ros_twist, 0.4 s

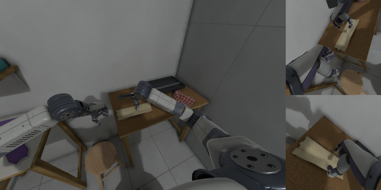R 566 -168 58, 0 0 -100, 100 -4 0, 38, tips 15 10 116, 15 82 115, 6 43 75, -10 40 66, -21 39 60. L 510 40 92, 0 -1 -100, -77 64 0, 46, tips 15 -16 124, 21 -77 126, 4 -77 125, -13 -78 122, -28 -79 109. Camera 128 -34 521, 71 -31 -63, -40 -92 0

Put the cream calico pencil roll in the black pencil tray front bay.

right_twist: {linear: {x: 0.026, y: 0.020, z: -0.039}, angular: {x: 0.00, y: 0.00, z: -0.01}}
right_gripper: {position: 0.036}
right_thumb: {thumb_x: 0.000, thumb_y: 0.000, thumb_z: 0.000}
right_index: {index_x: 0.000, index_y: -0.001, index_z: -0.002}
right_middle: {middle_x: 0.000, middle_y: 0.000, middle_z: -0.003}
right_ring: {ring_x: 0.000, ring_y: 0.000, ring_z: 0.000}
right_little: {little_x: -0.001, little_y: 0.000, little_z: -0.003}
left_twist: {linear: {x: 0.000, y: 0.000, z: 0.000}, angular: {x: 0.00, y: 0.00, z: 0.00}}
left_gripper: {position: 0.046}
left_thumb: {thumb_x: 0.000, thumb_y: 0.000, thumb_z: 0.000}
left_index: {index_x: 0.000, index_y: 0.000, index_z: 0.000}
left_middle: {middle_x: 0.000, middle_y: 0.000, middle_z: 0.000}
left_ring: {ring_x: 0.000, ring_y: 0.000, ring_z: 0.000}
left_little: {little_x: 0.000, little_y: 0.000, little_z: 0.000}
